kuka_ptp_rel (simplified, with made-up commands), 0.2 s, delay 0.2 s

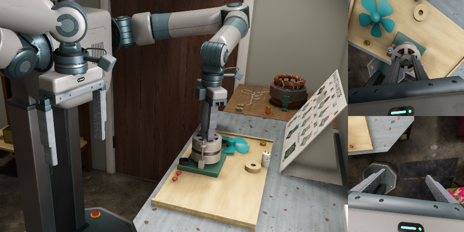R joints -25 123 31 122 -63 76 -135, 456 -376 263, 0 0 -100, 0 -100 0, 128. L joints 102 31 -104 114 -84 79 -46, 529 107 125, 0 0 -100, 79 -61 0, 36. Torso joints 647. Base. Camera 994 -867 635, -48 79 -39, 84 53 4

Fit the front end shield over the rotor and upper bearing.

R: PTP_REL {A1 0.09, A2 -0.11, A3 -0.05, A4 0.11, A5 -0.06, A6 0.01, A7 0.04}
L: PTP_REL {A1 -0.01, A2 -0.18, A3 0.04, A4 0.04, A5 0.01, A6 0.07, A7 0.13}
L: GRIP(51.1)
